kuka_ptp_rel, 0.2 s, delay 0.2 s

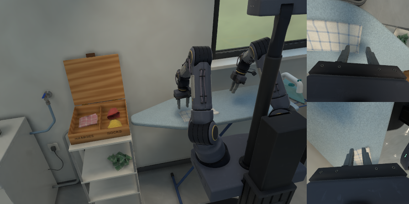R joints -41 42 -63 93 -142 -69 65, 488 -181 1011, 0 31 -95, -100 7 3, 22. L joints -40 39 -43 100 6 51 6, 468 163 967, 0 1 -100, -9 100 1, 46. Torso joints 539. Base. Camera -654 527 1745, 84 -13 -53, -20 -98 -7

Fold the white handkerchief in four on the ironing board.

L: PTP_REL {A1 2.57, A2 2.03, A3 2.03, A4 0.59, A5 1.47, A6 -3.08, A7 -1.71}
L: GRIP(41.7)
